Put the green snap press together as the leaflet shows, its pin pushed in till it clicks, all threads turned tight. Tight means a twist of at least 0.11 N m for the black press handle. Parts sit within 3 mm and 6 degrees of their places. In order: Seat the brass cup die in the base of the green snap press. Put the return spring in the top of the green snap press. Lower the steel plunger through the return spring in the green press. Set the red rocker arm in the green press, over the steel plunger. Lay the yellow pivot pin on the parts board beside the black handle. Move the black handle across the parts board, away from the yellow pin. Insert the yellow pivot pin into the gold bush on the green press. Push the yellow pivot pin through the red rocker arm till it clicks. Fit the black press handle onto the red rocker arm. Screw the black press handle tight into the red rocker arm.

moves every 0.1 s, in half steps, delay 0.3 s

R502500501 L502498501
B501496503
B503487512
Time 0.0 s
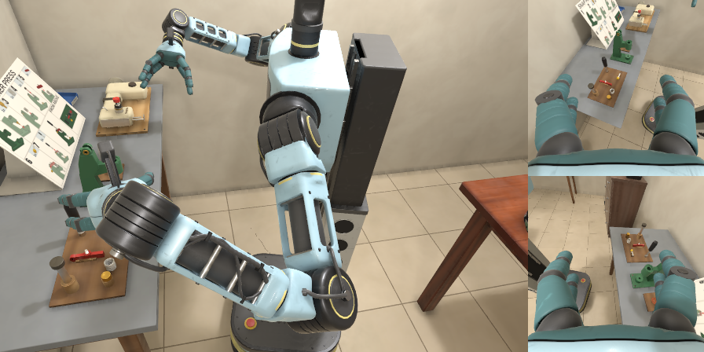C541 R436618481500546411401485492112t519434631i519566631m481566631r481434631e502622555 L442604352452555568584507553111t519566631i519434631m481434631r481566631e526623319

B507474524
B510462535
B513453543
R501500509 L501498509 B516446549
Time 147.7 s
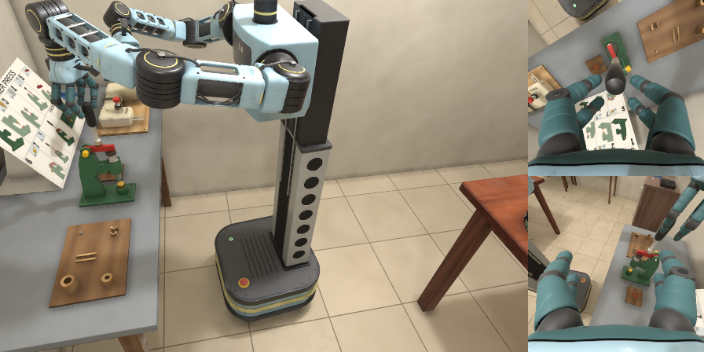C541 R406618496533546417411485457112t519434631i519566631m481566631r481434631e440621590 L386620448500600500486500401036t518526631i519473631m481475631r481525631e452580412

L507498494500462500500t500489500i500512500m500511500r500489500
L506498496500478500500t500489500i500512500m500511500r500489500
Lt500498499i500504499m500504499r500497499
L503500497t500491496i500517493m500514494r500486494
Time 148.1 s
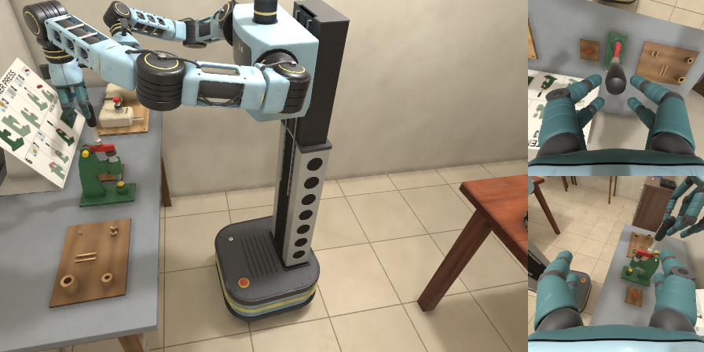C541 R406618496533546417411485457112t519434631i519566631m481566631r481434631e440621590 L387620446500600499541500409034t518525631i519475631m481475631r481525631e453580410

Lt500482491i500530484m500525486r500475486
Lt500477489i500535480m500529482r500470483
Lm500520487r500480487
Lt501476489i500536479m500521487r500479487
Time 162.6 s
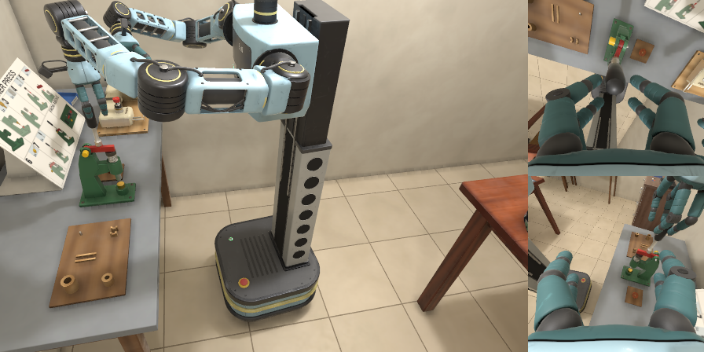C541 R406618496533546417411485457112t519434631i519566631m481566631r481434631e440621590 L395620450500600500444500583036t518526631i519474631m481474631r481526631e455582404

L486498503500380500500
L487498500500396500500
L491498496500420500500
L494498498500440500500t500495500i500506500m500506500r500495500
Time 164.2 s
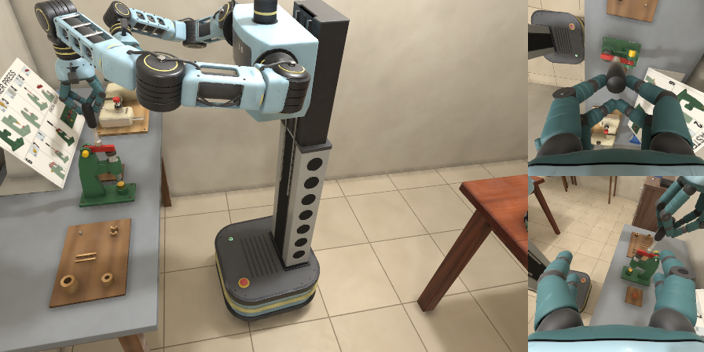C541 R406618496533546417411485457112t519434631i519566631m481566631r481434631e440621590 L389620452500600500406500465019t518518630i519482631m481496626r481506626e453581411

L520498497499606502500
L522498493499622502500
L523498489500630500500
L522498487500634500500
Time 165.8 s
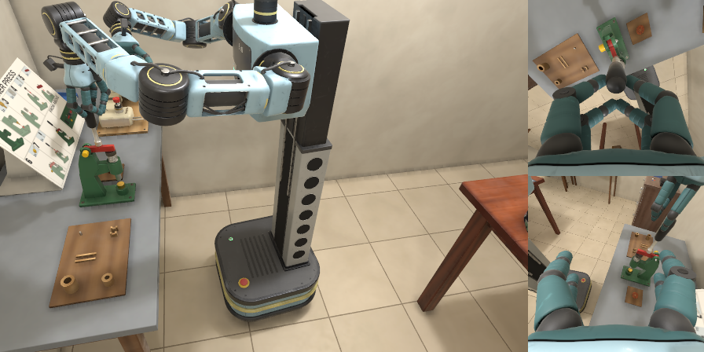C541 R406618496533546417411485457112t519434631i519566631m481566631r481434631e440621590 L396620446500600500526500597019t518518630i519482631m481496626r481506626e456583402

L498500493499546502500
L500500494502546501500
L498500493500544500500
L498498493500546500500
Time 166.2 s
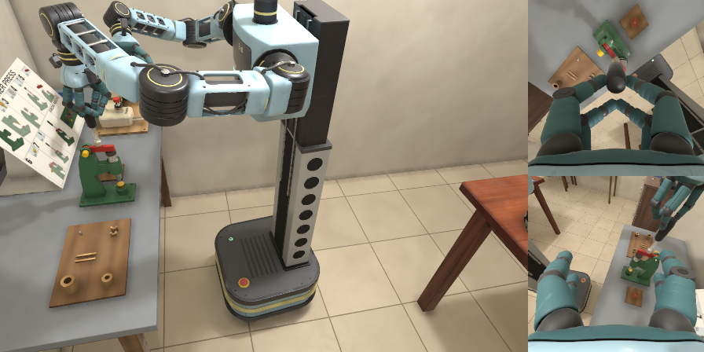C541 R406618496533546417411485457112t519434631i519566631m481566631r481434631e440621590 L395620445500600500552500586019t518518630i519482631m481496626r481506626e456583401

L498498495500546500500
L498500495500546500500
L498500495500546500500
L497498497500546500500
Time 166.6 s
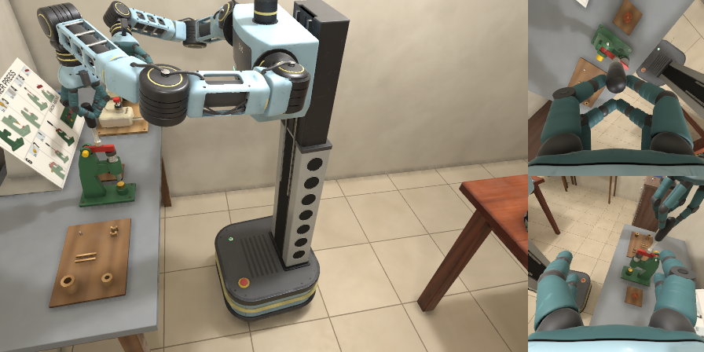C541 R406618496533546417411485457112t519434631i519566631m481566631r481434631e440621590 L394620444500600500573500568019t518518630i519482631m481496626r481506626e456583401

L497498497500536500500
L504500500500492500500
hold
hold
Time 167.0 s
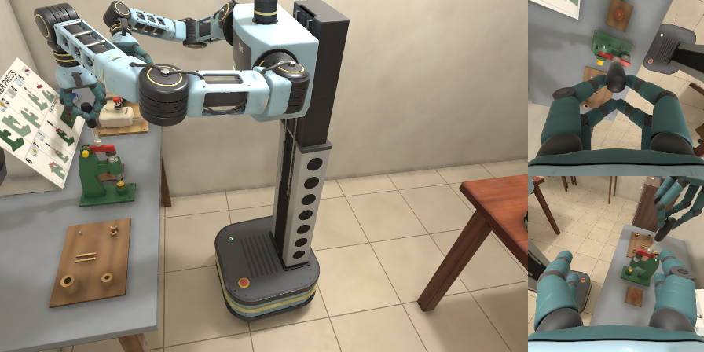C541 R406618496533546417411485457112t519434631i519566631m481566631r481434631e440621590 L393620443500600500589500547019t519518630i519482631m481496626r481506626e456583402

hold
hold
L501500498500510500500
L499500497500520500500
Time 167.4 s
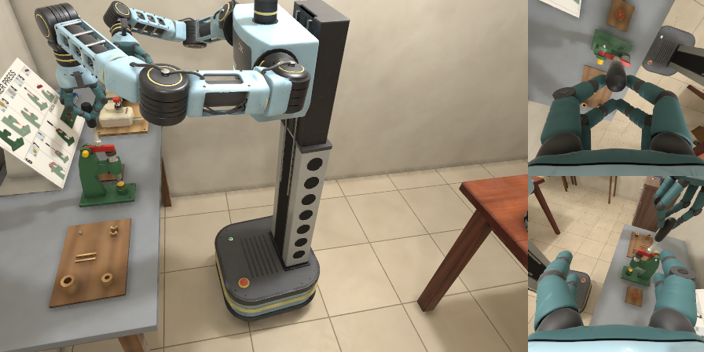C541 R406618496533546417411485457112t519434631i519566631m481566631r481434631e440621590 L394620443500600500585500552019t518518630i519482630m481496626r481506626e456583402

L499500497500528500500
L499500497500528500500
L499500497500520500500
hold
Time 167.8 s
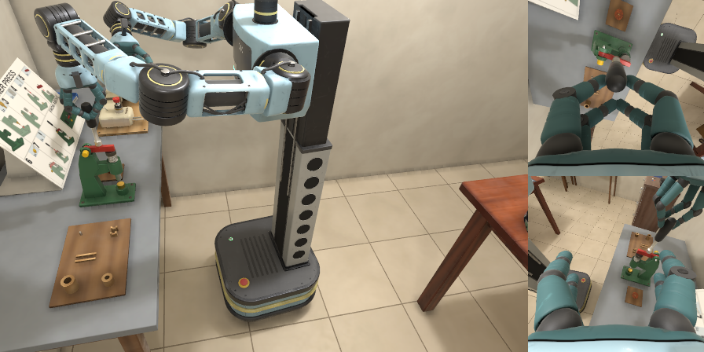C541 R406618496533546417411485457112t519434631i519566631m481566631r481434631e440621590 L393620443500600500589500547019t519518630i519482631m481496626r481506626e456583402

hold
hold
L504500501500490500500
L506500502500478500500
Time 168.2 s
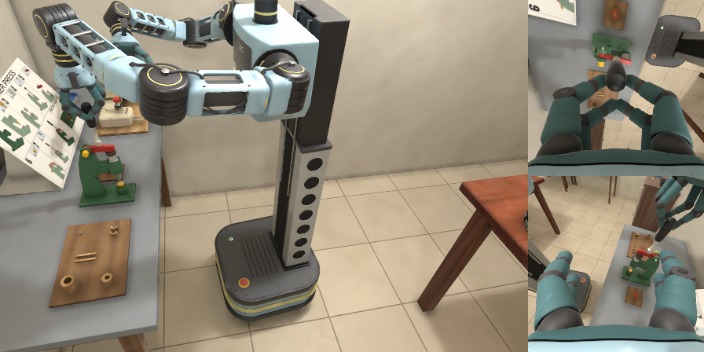C541 R406618496533546417411485456112t519434631i519566631m481566631r481434631e440621590 L393620443500600500593500537018t519518630i519483630m481496626r481506626e456583402

L507500503500472500500
L507500503500474500500t500482493i500528486m500516491r500483491
L506498500500482500500t500494498i500510496m500506497r500494497
Lt501501500i500499500m500499500r500501500
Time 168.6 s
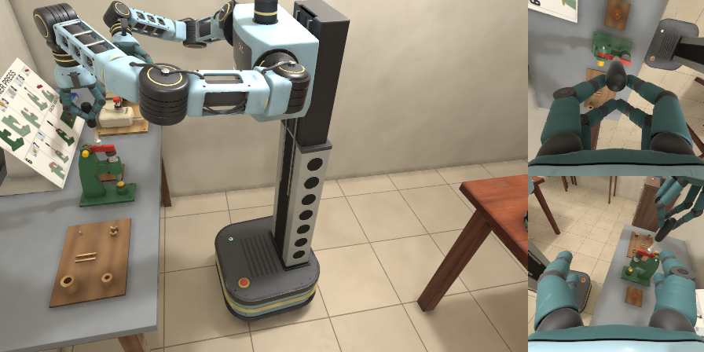C541 R406618496533546417411485457112t519434631i519566631m481566631r481434631e440621590 L393620443500600500589500545018t519518630i519483630m481496626r481506626e456583402

L503496497t500503500i500497500m500497500r500503500
L503492499t501500500i500499500m500500499r500500499
L503474499t500501500i500498500m500499500r500502500
L507454498501500503500t500509500i500491500m500486502r500513502e500470506
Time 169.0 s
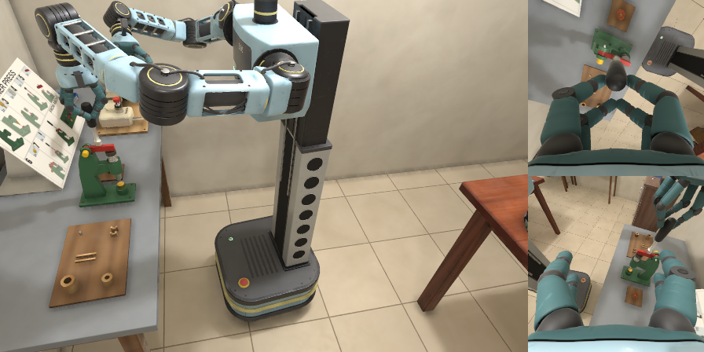C541 R406618496533546417411485457112t519434631i519566631m481566631r481434631e440621590 L394620443500600500584500554022t519519630i519481631m481494627r481508627e456583402

L525438496502500507500t499516500i500487500m500478504r500520504e516458485
L547436494501500513500t500508500i500496500m500485503r500513503e535454458
L578452491501500520500t500511500i500489500m500480502r500519502e553470428
L601472487504500525500t500506500r500514501e569488408
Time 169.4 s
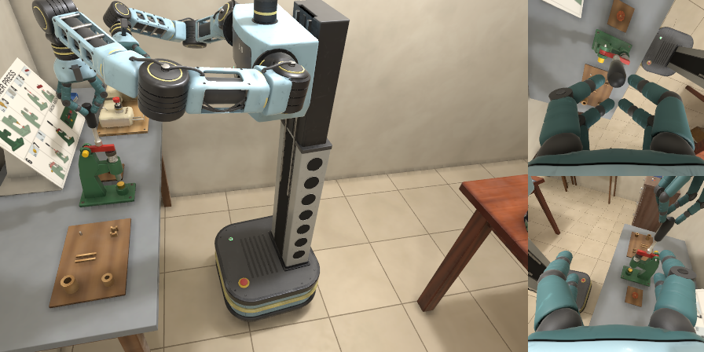C541 R406618496533546417411485457112t519434631i519566631m481566631r481434631e440621590 L394615443499600500584501554034t519526630i519475631m481487628r481514628e456581402

L610486486504500525500t500504501m500489501
L605494488504500525500r500506501
L584496493503500520500
L563498496501500513500m500498500
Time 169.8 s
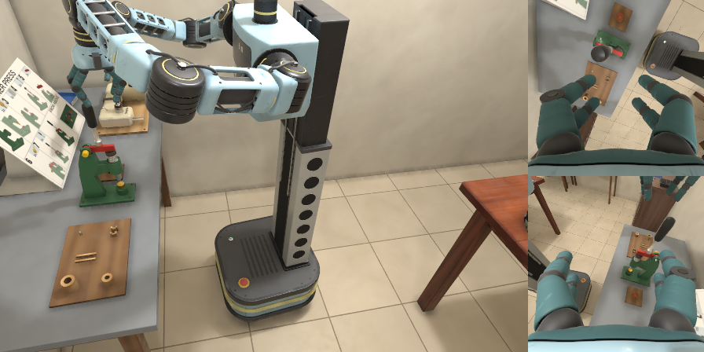C541 R406618496533546417411485456112t519434631i519566631m481566631r481434631e440621590 L407608442486599501584511554056t519538631i519465631m481466630r481534630e464575391

L537498497502500507500
hold
hold
hold
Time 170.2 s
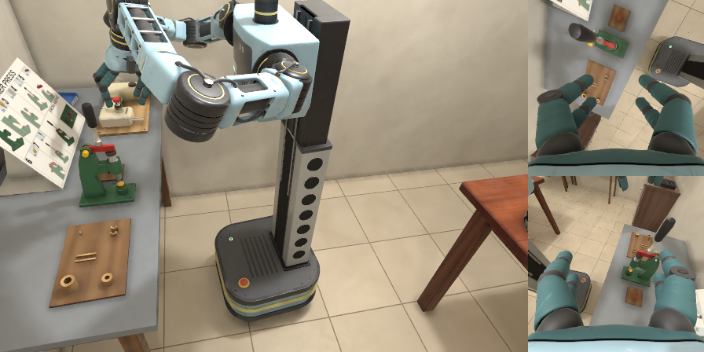C541 R406618496533546417411485456112t519434631i519566631m481566631r481434631e440621590 L420607441474597502582521554059t519538631i519463631m481463631r481538631e475576380

hold
hold
hold
hold
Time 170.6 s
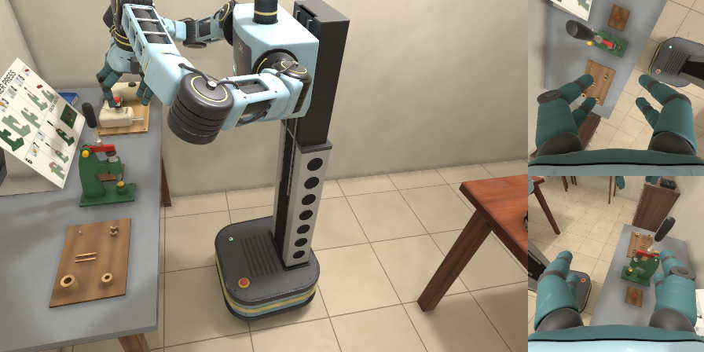C541 R406618496533546417411485456112t519434631i519566631m481566631r481434631e440621590 L421607440474596503582521554059t519538631i519463631m481462631r481538631e477576378

L502500501
hold
hold
hold
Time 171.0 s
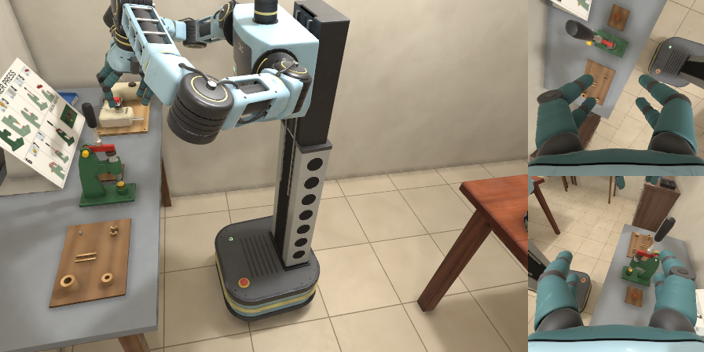C541 R406618496533546417411485457112t519434631i519566631m481566631r481434631e440621590 L421607440474597503582520554059t519538631i519463631m481462631r481538631e477576378

hold
hold
hold
hold
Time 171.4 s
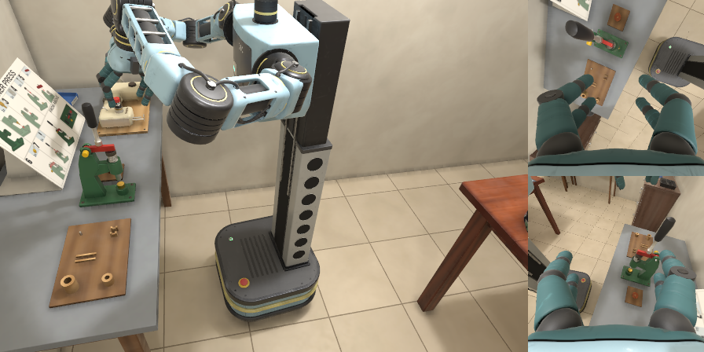C541 R406618496533546417411485457112t519434631i519566631m481566631r481434631e440621590 L421607441474597503582520554059t519538631i519463631m481462631r481538631e476576378

done
